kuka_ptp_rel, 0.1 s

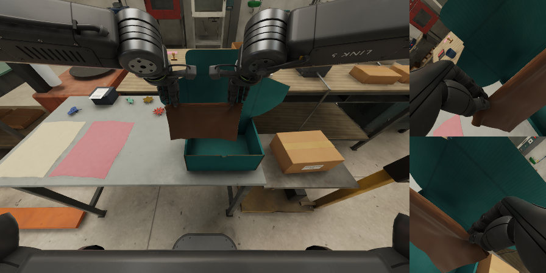R joints 135 34 -114 119 -94 69 -96, 479 -84 323, 0 0 -100, 100 0 0, 0, tips 12 37 104, 19 45 106, 3 43 106, -11 38 102, -23 40 92. L joints 134 36 -114 119 85 -70 83, 479 89 324, 0 0 -100, -100 0 0, 0, tips 14 -32 105, 18 -43 106, 4 -38 104, -10 -38 103, -23 -40 92. Torso joints 759. Base. Head 0 50. Camera 130 -2 575, 64 0 -77, 0 -100 0

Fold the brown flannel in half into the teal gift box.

R: PTP_REL {A1 -0.04, A2 -0.18, A3 0.03, A4 -0.12, A5 0.03, A6 0.02, A7 0.04}
L: PTP_REL {A1 -0.02, A2 0.15, A3 -0.04, A4 0.03, A5 -0.04, A6 0.05, A7 -0.10}
SET_base({forward 0.5, left -20.1, turn_left -0.04})
